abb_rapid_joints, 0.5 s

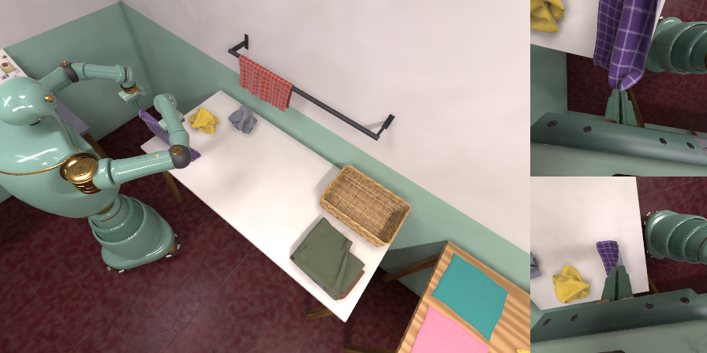R joints 94 37 -88 103 125 -111 13, 465 -151 258, 0 0 -100, -100 0 0, 2. L joints 81 36 -74 104 124 -124 19, 459 157 239, -2 1 -100, -100 0 2, 2. Torso joints 368. Base. Camera 67 -984 1288, 42 29 -86, 64 -76 6
T_ROB_R: MoveAbsJ [93.9,36.6,-87.9,103.2,124.8,-111.0,12.6], vmax, fine, tool0;
T_ROB_R: g_MoveTo 2.1;
T_ROB_L: MoveAbsJ [80.7,36.0,-74.4,103.8,124.0,-124.5,19.2], vmax, fine, tool0;
T_ROB_L: g_MoveTo 2.1;
Set_torso [367.6];
Set_base [0.0,0.0,0.0];

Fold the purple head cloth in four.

T_ROB_R: MoveAbsJ [91.0,38.3,-89.8,108.0,125.4,-109.3,14.8], vmax, fine, tool0;
T_ROB_R: g_MoveTo 1.7;
T_ROB_L: MoveAbsJ [77.7,37.8,-76.7,108.0,125.0,-122.4,21.0], vmax, fine, tool0;
T_ROB_L: g_MoveTo 0.3;
